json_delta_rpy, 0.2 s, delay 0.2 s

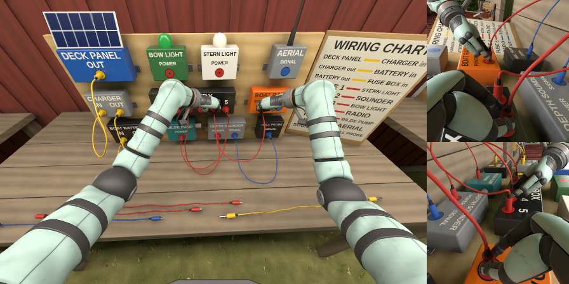R 682 -193 226, 69 8 -72, 1 99 12, 2, tips 14 28 105, 14 48 106, 6 38 53. L 674 -3 226, 63 -12 -77, -4 98 -19, 1, tips 15 -30 104, 14 -49 104, 6 -38 53. Base. Head 0 36. Camera 145 -1 561, 72 0 -69, 0 -100 0

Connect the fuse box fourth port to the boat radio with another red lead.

{"right": {"rotation": {"roll": -2.9, "pitch": 0.0, "yaw": -0.4}, "grip": 0.00}, "left": {"grip": 0.00}}
